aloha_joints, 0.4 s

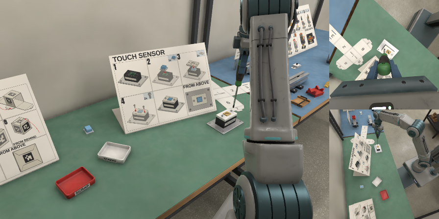R joints 51 35 -17 72 11 74 83, 347 -518 241, 2 0 -100, -48 88 -1, 31. Torso joints 460. Base. Camera 29 373 636, 50 -67 -54, -79 -61 2
[0.893, 0.606, -0.296, 1.260, 0.196, 1.294, 1.447, 0.28, 0.460, 0.000, 0.000, 0.000]

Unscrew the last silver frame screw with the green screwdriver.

[0.893, 0.608, -0.290, 1.266, 0.193, 1.286, 1.427, 0.24, 0.460, 0.000, 0.000, 0.000]
